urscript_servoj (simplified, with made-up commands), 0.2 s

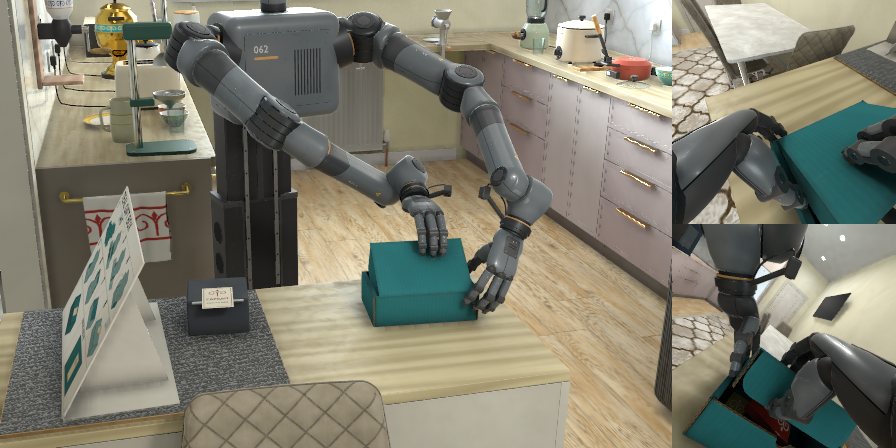R joints 71 -2 -107 71 16 -97 130, 546 142 996, 48 -16 -86, 82 -28 50, 46, tips 17 17 123, 26 79 125, 6 79 125, -15 78 121. L joints 61 41 -77 51 123 -53 -11, 631 178 945, -48 -36 -80, -84 45 30, 83, tips 17 3 124, 28 -96 125, 6 -97 125, -17 -97 121. Torso joints 829. Base. Camera 1988 -835 1686, -84 43 -34, 46 89 0
right: servoj([1.2328, -0.0435, -1.8730, 1.2364, 0.2874, -1.6898, 2.2647])
right: rq_move(134)
right: set_thumb([0.017, 0.017, 0.123])
right: set_index([0.026, 0.079, 0.125])
right: set_middle([0.006, 0.079, 0.125])
right: set_ring([-0.015, 0.078, 0.121])
left: servoj([1.0714, 0.7180, -1.3386, 0.8860, 2.1388, -0.9222, -0.1850])
left: rq_move(34)
left: set_thumb([0.017, 0.003, 0.124])
left: set_index([0.028, -0.096, 0.125])
left: set_middle([0.006, -0.097, 0.125])
left: set_ring([-0.017, -0.097, 0.121])
set_torso([0.829])
set_base([0.000, 0.000, 0.0000])

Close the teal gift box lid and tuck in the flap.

right: servoj([1.1658, -0.0612, -1.8418, 1.1912, 0.2133, -1.6871, 2.2314])
right: rq_move(140)
right: set_thumb([0.018, 0.018, 0.124])
right: set_index([0.026, 0.078, 0.125])
right: set_middle([0.006, 0.078, 0.125])
left: servoj([1.0671, 0.7147, -1.3356, 0.8822, 2.1401, -0.9172, -0.1919])
left: rq_move(44)
left: set_thumb([0.016, 0.000, 0.125])
left: set_index([0.028, -0.097, 0.125])
left: set_middle([0.006, -0.096, 0.124])
left: set_ring([-0.017, -0.096, 0.121])
set_torso([0.828])
set_base([0.000, 0.000, 0.0004])
